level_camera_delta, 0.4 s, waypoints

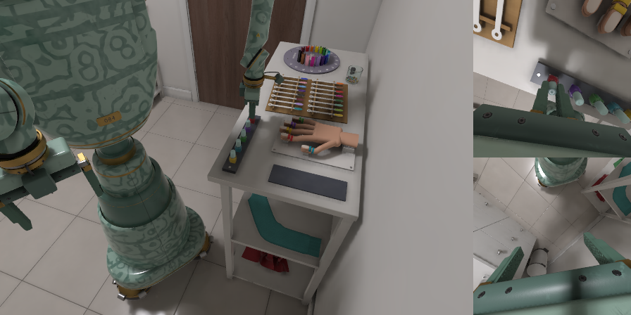R -311 427 292, 0 100 0, 81 0 59, 110. L 53 634 826, 0 100 0, -12 0 -99, 15. Base. Camera 1486, 0 72 69, 100 0 0

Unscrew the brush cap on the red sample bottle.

R500500500 L501500501500392499493 B500500500
